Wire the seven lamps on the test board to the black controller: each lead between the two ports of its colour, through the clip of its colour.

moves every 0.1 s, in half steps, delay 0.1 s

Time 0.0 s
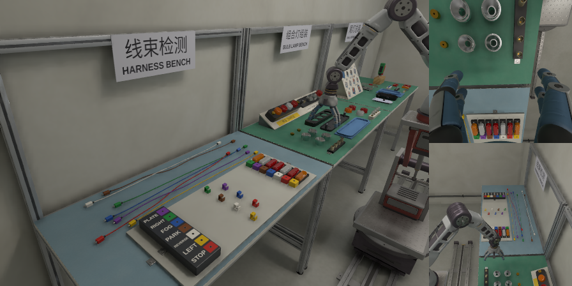C526 R656636607499600500573501432126t518426647i518574647m482574647r482426647e708495593

hold
B501500499
B503500497
B507500495
B511500492
B516500489
B519500486
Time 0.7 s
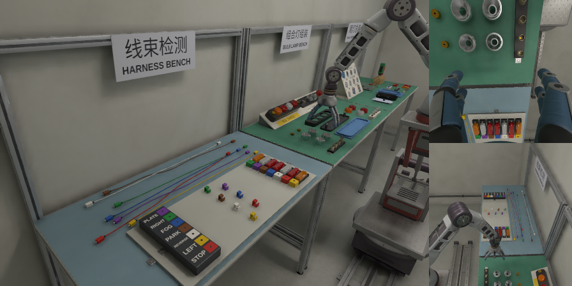C526 R655636607499600500572501431126t518426647i518574647m482574647r482426647e706495593

B523501484
B526501481
B531501478
B534502475
B538504473
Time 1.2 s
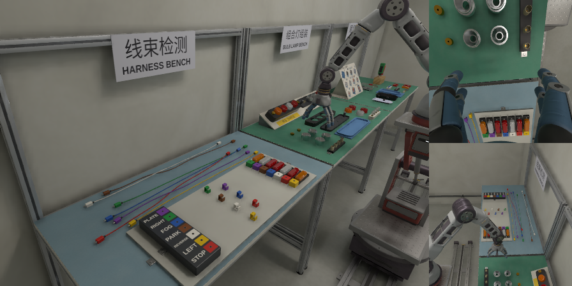C526 R647636608499600500568501427126t518426647i518574647m482574647r482426647e697495590

B541504471
B545505469
B549507467
B552509465
B555510463
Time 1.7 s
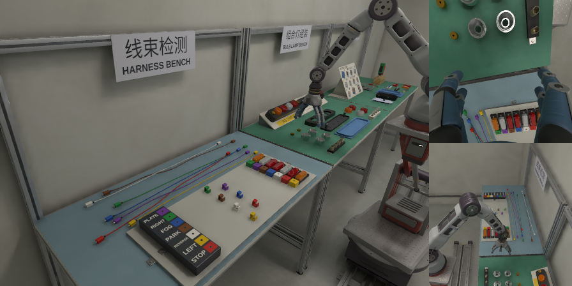C526 R634636608499600500560501420126t518426647i518574647m482574647r482426647e682495585

B558512461
B561515459
B564518458
B566520457
B567522456
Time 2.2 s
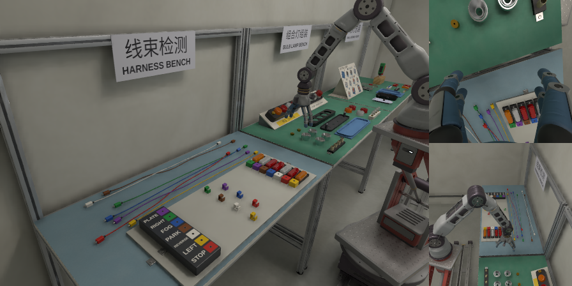C526 R619636607499600500548501412126t518426647i518574647m482574647r482426647e663495577

B568525454
B569529453
B570532452
B570534452
B569537452
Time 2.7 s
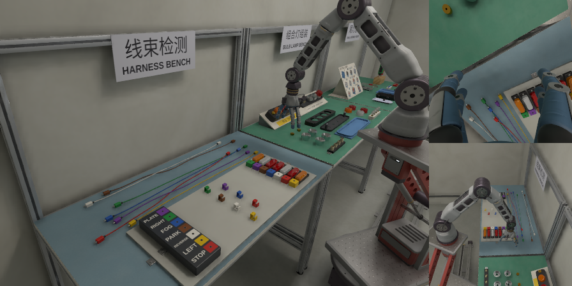C526 R603636602499600501533501405126t518426647i518574647m482574647r482426647e642495566

B568540452
B568543451
B566545451
B564547451
B561548452
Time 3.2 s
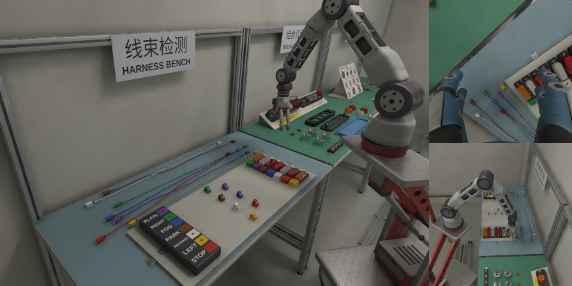C526 R590636595500600501516501401126t518426647i518574647m482574647r482426647e622495552

B559550453
B556551453
B553551454
B549551455
B546551456
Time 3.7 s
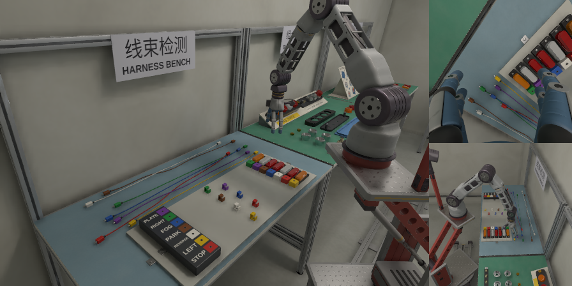C526 R582636585500600501499501400126t518426647i518574647m482574647r482426647e606495537

B543551457
B539550459
B535548461
B532546463
B530545464
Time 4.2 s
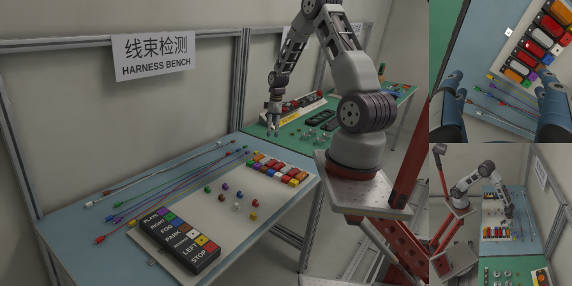C526 R578636574500600501483501401126t518426647i518574647m482574647r482426647e594495524

B527543466
B523540468
B520537471
B518534473
B516532475
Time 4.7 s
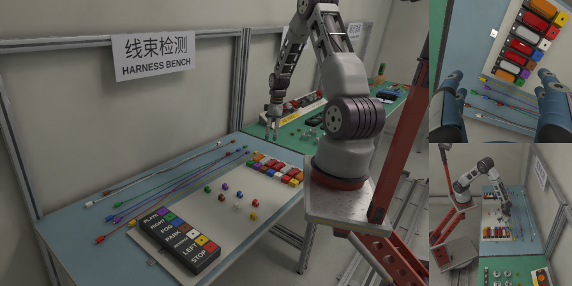C526 R577636565500600501472501404126t518426647i518574647m482574647r482426647e587495513

B513529478
B511525481
B509521483
B508518485
B506515488
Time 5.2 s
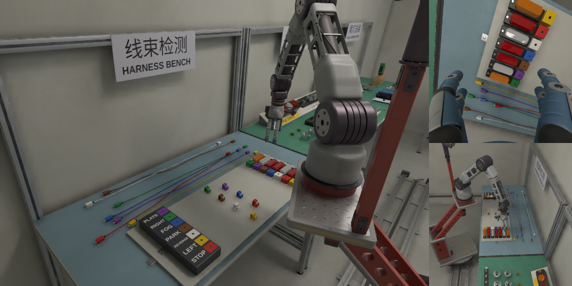C526 R577636558500600501464501407126t518426647i518574647m482574647r482426647e583495505

B504511491
B503508494
hold
hold
hold
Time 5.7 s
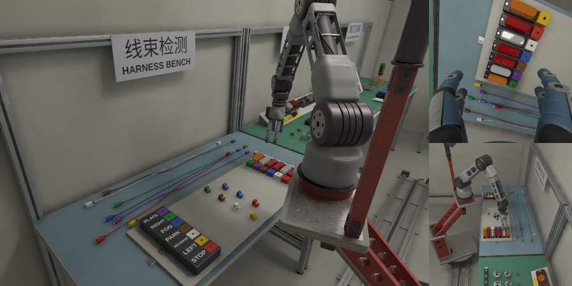C526 R577636555500600501462501408126t518426647i518574647m482574647r482426647e582495502

hold
hold
R497506504500508500500t500503500i500497500m500497500r500503500
R494512509500516500500t500507500i500493500m500493500r500507500
R492518513500524500500t500510500i500490500m500490500r500510500
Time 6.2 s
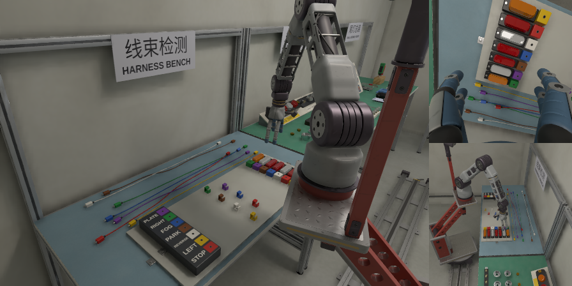C526 R577637556500600501458501409126t518428647i518572647m482572647r482428647e582496503

R491518515500530500500t500510500i500490500m500490500r500510500
R491520519500532500500t500509500i500490500m500490500r500510500
R491522517500532500500t500507500i500490500m500490500r500510500
R489522516502532500500t500505500i500489500m500489500r500511500
R489520516502532500500t500505500i500489500m500489500r500511500
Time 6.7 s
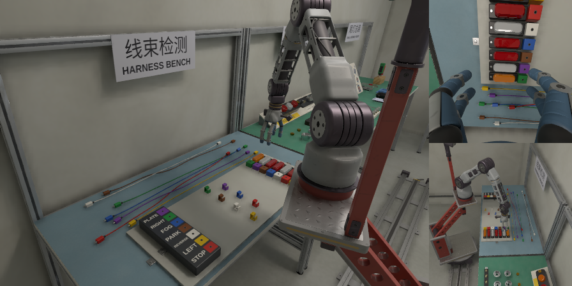C526 R575642560500600501436501423097t518443647i518556647m482556647r482444647e580500507

R489520516500532500500t500506500i500489500m500489500r500511500
R491520517500530500500t500507500i500489500m500489500r500511500
R491522517500530500500t500508500i500489500m500489500r500511500
R491522519502532500500t500509500i500489500m500489500r500511500
R491522517500532500500t500509500i500488500m500488500r500512500
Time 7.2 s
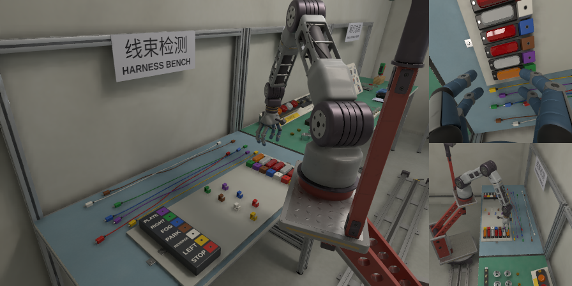C526 R572647565500600501417501444071t518453647i518539647m482539647r482461647e578506511

R491520517500532500500t500509500i500488500m500488500r500512500
R491520517500532500500t500509500i500488500m500488500r500512500
R489522516502532500500t500509500i500488500m500488500r500512500
R489522516502532500500t500510500i500494500m500494500r500506500
R489522516502530500500t500511499i500494499m500494499r500506499
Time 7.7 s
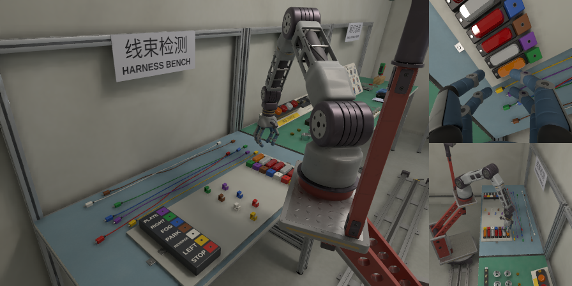C526 R569653569500600502405501470039t518467647i518522647m482522647r482478647e577512515

R491520517500530500500t500511499i500496499m500496499r500504499
R491522515500532500500t500511500
R491522517502532500500t500510497i500483494m500483494r500517494
R489520516502532500500t500499500i500499500m500499500r500501500
R489520518500530500500t500500501
